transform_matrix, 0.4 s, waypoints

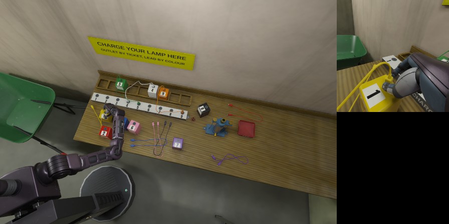R 436 -404 106, 18 53 -83, 98 -9 16, 5, tips 18 28 104, 13 54 106, 5 38 52, -8 36 47, -18 35 43. Base. Camera -254 -595 1387, 34 -16 -93, -46 -89 -1
matrix: -0.011 0.983 0.183 0.436 0.846 -0.089 0.527 -0.404 0.534 0.160 -0.830 0.106; gripper: 0.005; thumb: 0.018 0.028 0.104; index: 0.013 0.054 0.106; middle: 0.005 0.038 0.052; ring: -0.008 0.036 0.047; little: -0.018 0.035 0.043
base: 0.000 0.000 0.000

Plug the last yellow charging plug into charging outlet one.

matrix: -0.011 0.983 0.182 0.436 0.846 -0.088 0.526 -0.403 0.533 0.159 -0.831 0.104; gripper: 0.017; thumb: 0.013 0.019 0.105; index: 0.013 0.061 0.105; middle: 0.005 0.037 0.060; ring: -0.008 0.035 0.052; little: -0.018 0.033 0.047
base: 0.000 0.000 0.001
